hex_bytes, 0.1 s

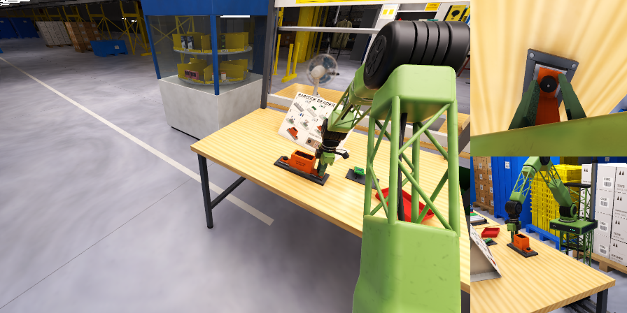R 421 631 750, 0 100 0, -16 0 -99, 35. Base. Camera 666, 0 58 82, 100 0 0

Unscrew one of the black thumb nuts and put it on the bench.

8008008008028019F6AA2800800800
